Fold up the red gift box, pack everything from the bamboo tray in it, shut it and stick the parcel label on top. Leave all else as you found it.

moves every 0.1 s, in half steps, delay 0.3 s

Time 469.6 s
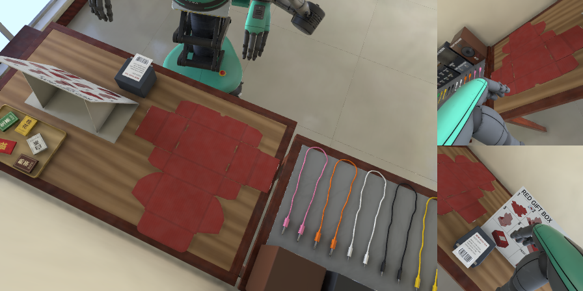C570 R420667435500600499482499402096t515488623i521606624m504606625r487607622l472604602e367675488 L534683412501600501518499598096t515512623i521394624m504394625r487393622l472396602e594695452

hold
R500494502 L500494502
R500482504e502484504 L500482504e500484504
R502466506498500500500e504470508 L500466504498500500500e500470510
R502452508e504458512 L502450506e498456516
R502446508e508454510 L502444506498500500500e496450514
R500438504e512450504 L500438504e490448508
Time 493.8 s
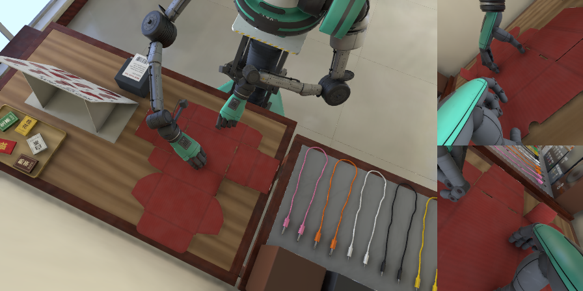C570 R484737328501600498582498443086t515495624i521596626m504595624r488597622l472596606e456682422 L515737361493599489554513583029t517484607i516422608m506456574r490460566l478461559e616712383

hold
hold
L514514510506506496500
L529526521512510492500
L531534521514510492500
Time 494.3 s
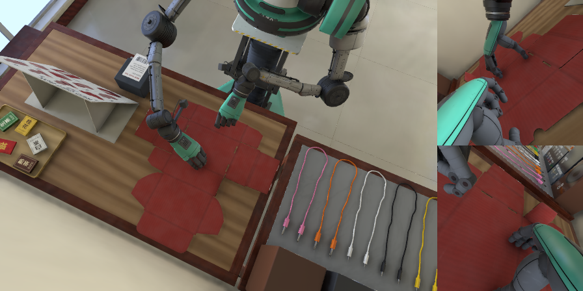C570 R484737328501600498582498443086t516495624i521596626m504595624r488597622l472596606e456682422 L514734360492599488554515583029t516483607i516422608m506456574r490460566l478461559e614711381

L520538511510508494500
L508542504
L502542498
L498528496
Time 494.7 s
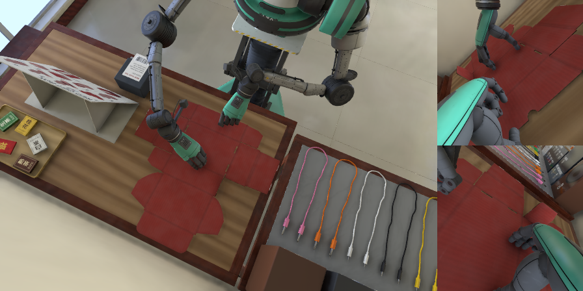C570 R484737328501600498582498443086t515495624i521596626m504595624r488597622l472596606e456682422 L519739364496600495559507581029t516483607i516422608m506456574r490460566l478461559e618711382

L500514496502500498500
hold
hold
R500530502 L498512490t500502501
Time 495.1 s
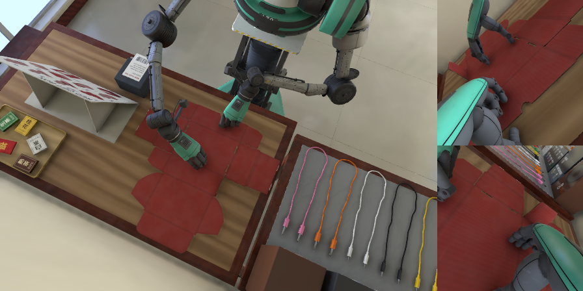C570 R484737328501600498582498443086t515495624i521596626m503595624r488597622l472596606e456682422 L520744365497600496560506580029t516483606i516422607m506456574r490460566l478461559e621711383

R500530500 L496510486
L491510480i499499501
L491512476t500501500
L491512472
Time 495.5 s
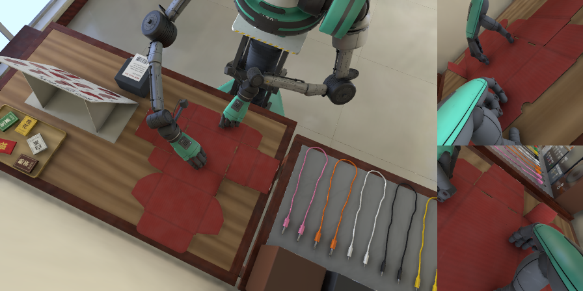C570 R484737328501600498582498443086t515494624i521596626m503595624r488597622l472596606e456682422 L520744365497600496560504580029t516484607i516423607m506456574r490460566l478461559e620711383

L491512474
hold
Lt500498500
hold
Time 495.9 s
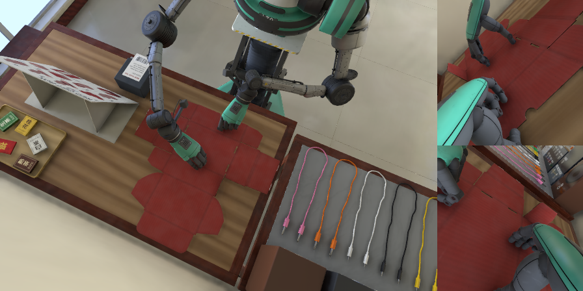C570 R484737328501600498582498443086t515494624i521595626m504595624r488597622l472596606e456682422 L518744362497600497560504580031t516485607i516422608m506456574r490460566l478461559e619711382

Lt499497499i500500499
Lt499496499
L498510488
L498508490496500502500t499496499
L498500492494500504500t499496499
L500490492492500504500t498495499e508496496
L498484492494498504500e506494494
Lt498495498e504496494
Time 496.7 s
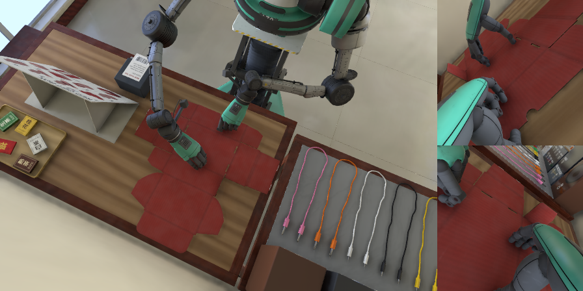C570 R484737328501600498582498443086t515494624i521595626m504595624r488597622l472596606e456682422 L518744361497600497560504580032t517486607i516422607m506456574r490460566l478461559e618711382

hold
hold
Lt499496498
L496496490
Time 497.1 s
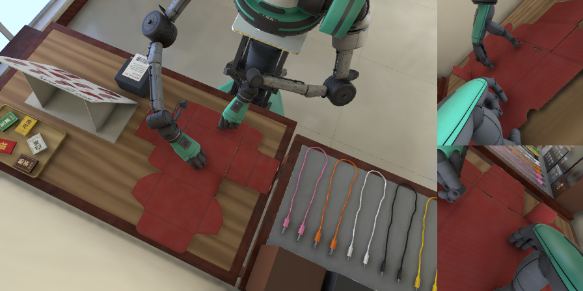C570 R484737328501600498582498443086t516494624i521595626m504595624r488597622l472596606e456682422 L518742361495600493560508580031t516485608i516422607m506456574r490460566l478461559e620710381

L494486486498500502500t499496497
L492474482
L489464476496500504500
L489462480494500504500t500502500
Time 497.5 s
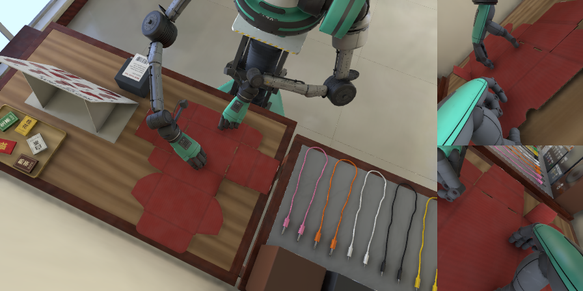C570 R484737328501600498582498443086t516494624i521595626m504595624r488597622l472596606e456682422 L519741362495600493560508580029t516484607i516422607m506456574r490460566l478461559e620710381

L491460480490500506500t501504501
L491462480488500508500t501504502
L494476484492500506500
hold
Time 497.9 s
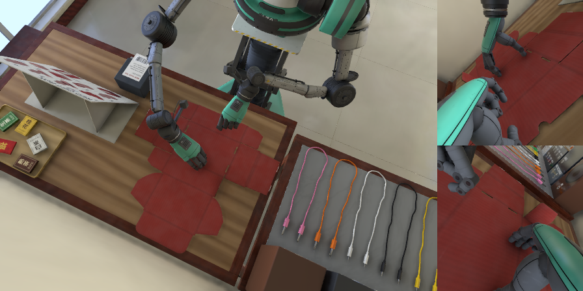C570 R484737327501600498582498443086t516494624i521596626m504595624r488597622l472596606e456682422 L517734358492599489559513579027t515481606i516422607m506456574r490460566l478461559e619709380

hold
L500502496
L500502496500500500500
L504514506504500496500
L515536526514502490500
L519552536518502488500
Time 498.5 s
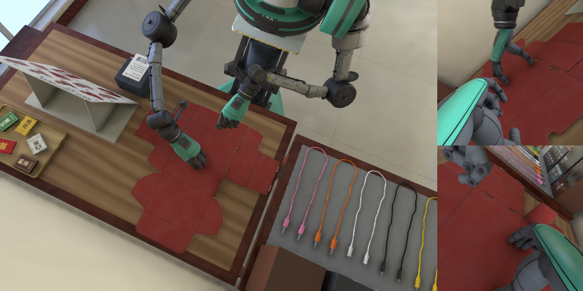C570 R484737327501600498582498443086t516494624i521596626m504595624r488597622l472596606e456682422 L516730356489598485559519579030t516484607i516422607m506456574r490460566l478461559e618709379

L517556530516500490500
L510554518510500492500
L504552506506500496500e508502504
L500540500504500498500e506500500
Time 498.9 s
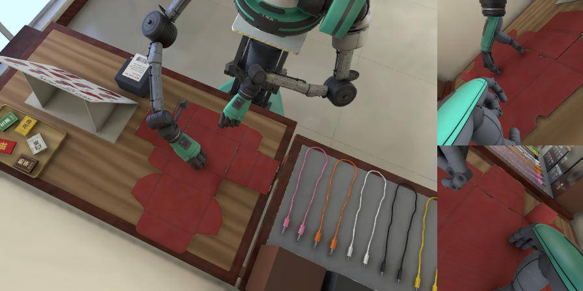C570 R484737327501600498582498443086t516494624i521596626m504595624r488597622l472596606e456682422 L519737362494600492560510579030t516484607i516422607m506456574r490460566l478461559e620710381

L498522496
hold
hold
R500530502 L498512492i500501501
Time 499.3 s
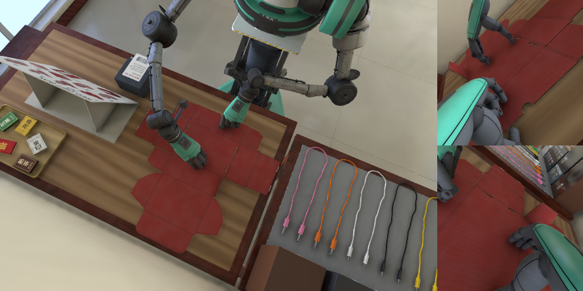C570 R484737328501600498582498443086t516494624i521596626m503595624r488597622l472596606e456682422 L520744364497600496560505580029t516483607i516422607m506456574r490460566l478461559e621710382

R500530500 L496510488t501502500
L494508484
L491510478i500499501
L491510476
L491510476
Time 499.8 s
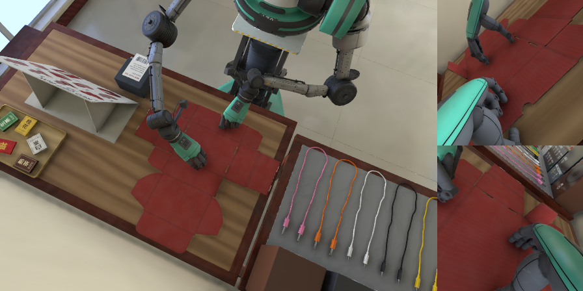C570 R484737327501600498582498443086t515494624i521596626m503595624r488597622l472596606e456682422 L520744364497600497560504580029t516484607i516423607m506456574r490460566l478461559e620710382

L494510482t500501500
L496510484i499498501
Li500499500
L498512488498500500500t500498499
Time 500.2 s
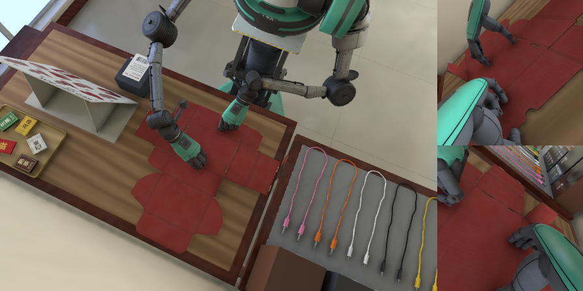C570 R484737327501600498582498443086t516494624i521596626m504595624r488597622l472596606e456682422 L519744361497600497560504580031t516485607i516423608m506456574r490460566l478461559e619710381

L498512488t499497499i500500499
L498510490t499496499
L500506494496500502500
L502500496492500504500t499496499
L500494494488500508500t499496499
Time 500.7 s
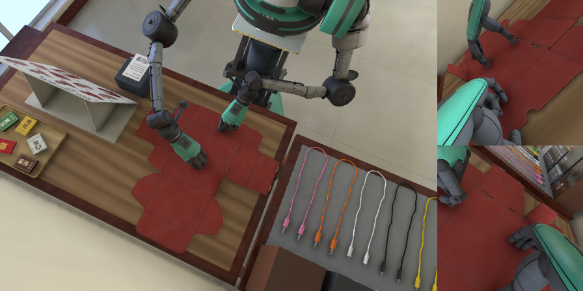C570 R484737327501600498582498443086t515494624i521596626m503595624r488597622l472596606e456682422 L518743361497600497561504579033t517487608i516422608m506456574r490460566l478461559e619710381

L500488494484500512500t498497499
L500482494478500519500
L500482494473500521500t498497498
L500480494471500523500
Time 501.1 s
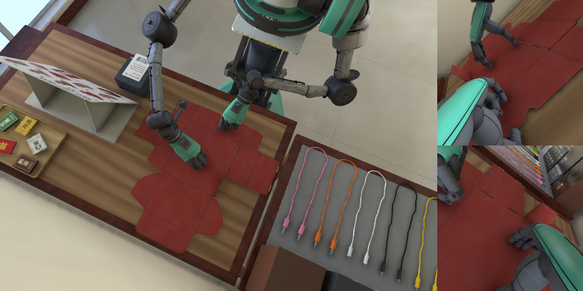C570 R484737327501600498582498443086t516494624i521596626m504595624r488597622l472596606e456682422 L519743361494599491560511579030t517485608i516422607m506456574r490460566l478461559e621710382

L500480494475498521500t498497498
L498480492478500517500
L498484490484500512500
L496490490
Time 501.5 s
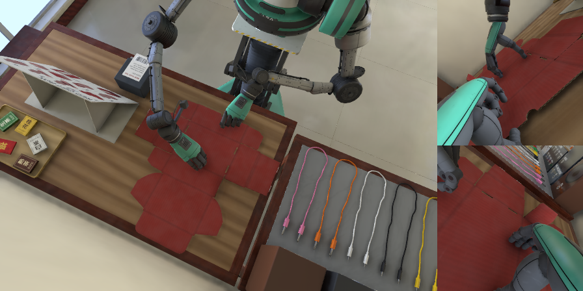C570 R484737327501600498582498443086t516494624i521596626m504595624r488597622l472596606e456682422 L519739361480595474558532575030t516484607i516422607m506456574r490460566l478461559e627710385

hold
hold
hold
L492482482500500500500e492494484
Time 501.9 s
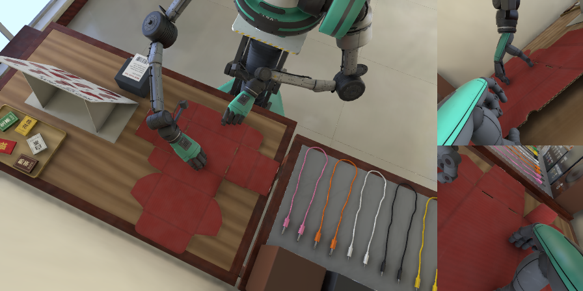C570 R484737327501600498582498443086t516494624i521596626m503595624r488597622l472596606e456682422 L519737361474591466555542572029t515484607i516422607m506456574r490460566l478461559e630710387

L487466472502500498500t500498498
L483454464504500498500
L483458462506500496500
Rt499504501m501502501 L481458458
L479464457502500498500t500499499
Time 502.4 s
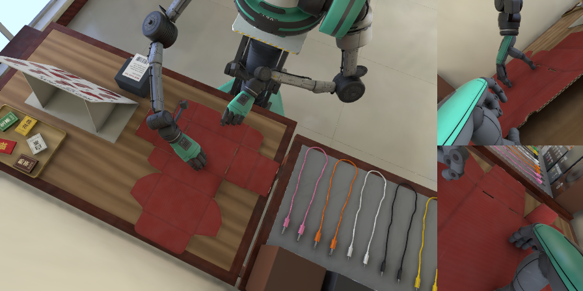C570 R484737327501600498582498443086t516494624i521596626m503595624r488597622l472596606e456682422 L518733359475591467556541572029t515483607i516422607m506456574r490460566l478461559e629709385

L483478466502500498500
hold
Lt501500499
L498500494t501501499
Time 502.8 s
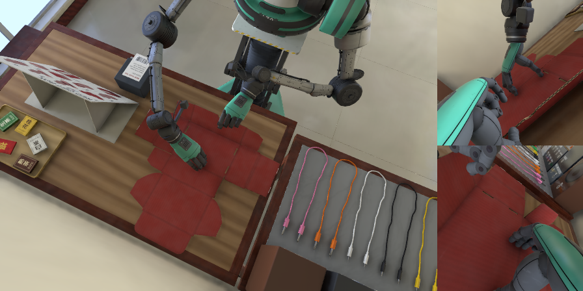C570 R484737327501600498582498443086t516494624i521596626m503595624r488597622l472596606e456682422 L515725352477592470556538573028t515482606i516422607m506456574r490460566l478461559e624708380

hold
L493502480500496500500
L485502454500488500500
L480508430500482500500t500501500e466500485
L484514420500482500500t499502500
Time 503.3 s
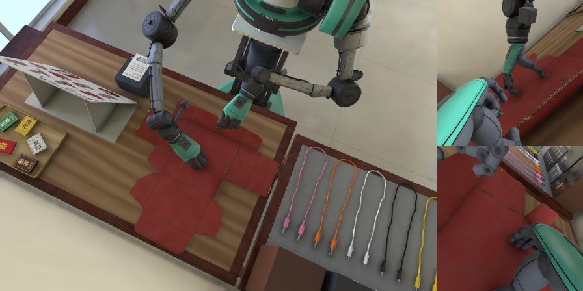C570 R484737327501600498582498443086t516494624i521596626m503595624r488597622l472596606e456682422 L514725352477593470556538573029t516483606i516422607m506456574r490460566l478461559e623708379

L494518420500482500500
L504524424500484500500
L512530426500486500500t498500499
L514534430500488500500t498499499
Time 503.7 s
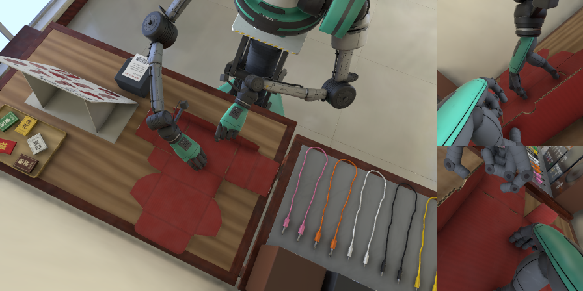C570 R484737327501600498582498443086t516494624i521596626m503595624r488597622l472596606e456682422 L512726340481593468548537579031t517485607i516422607m506456574r490460566l478461559e617708377

L511528446498492500500
L505518470498496500500
Lt497500499
L502514486
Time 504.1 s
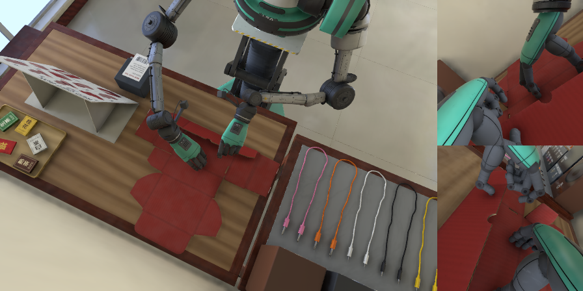C570 R484737327500600498582498443086t516495624i521597626m503596624r488597622l472596606e456682422 L514731327483593467541537583030t517484607i516422607m506456574r490460566l478461559e616708376

hold
Lt496500499
L502520486
L502526484
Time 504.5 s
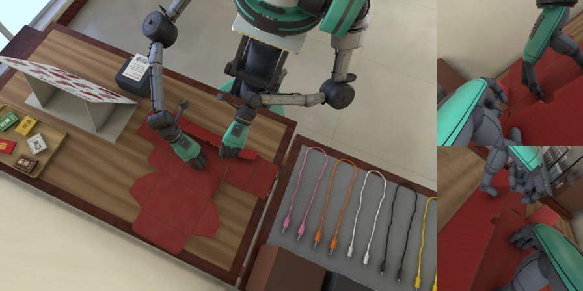C570 R484737327500600498582499442086t515495624i520597626m502596624r488597622l472596606e456682421 L514731326483593466540538584030t517484607i516422607m506456574r490460566l478461559e616708376

L502528484t495500499
hold
hold
L504524482
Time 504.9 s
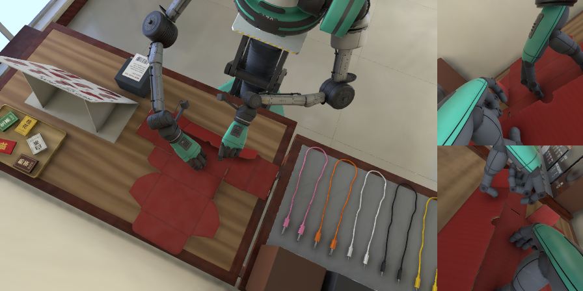C570 R484737327500600498582499442086t515496624i520597626m502597624r488597622l472596606e456682421 L514732326483593466540538584029t517483606i516422607m506456574r490460566l478461559e615708376

Lt496502500
hold
hold
Lt496502500
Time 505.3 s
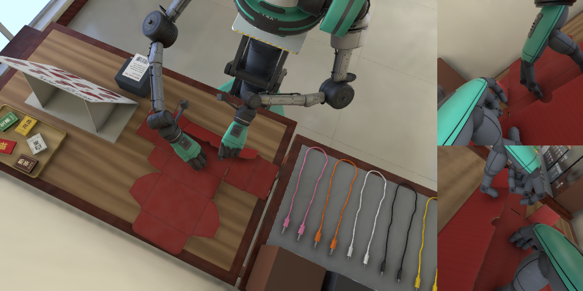C570 R484737327500600498582499442086t515496624i520597626m502597624r488597622l472596606e456682421 L514732326483593466540538584029t516483606i516422607m506456574r490460566l478461559e615708376

hold
Lt496503500
hold
hold
Lt496502500
hold
hold
hold
hold
L506524484
Lt496503501
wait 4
L504524486t496501500
hold
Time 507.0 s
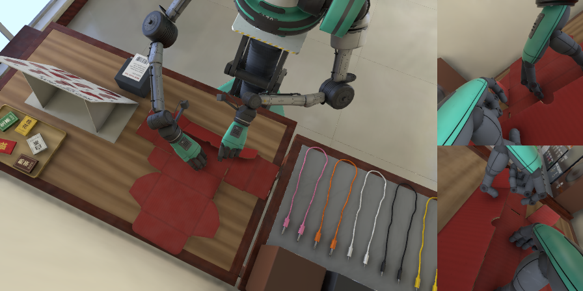C570 R484737327500600498582499442086t515496624i520597626m502597624r488597622l472596606e456682421 L514732325483593466540538584031t516485607i516422607m506456574r490460566l478461559e615708376

hold
hold
L516488492504512496500t496505505i499496506e528482481
L530456497510526492500t496512513i499490515e549464465
L540438505512534492500t496515516i500490516e563454460
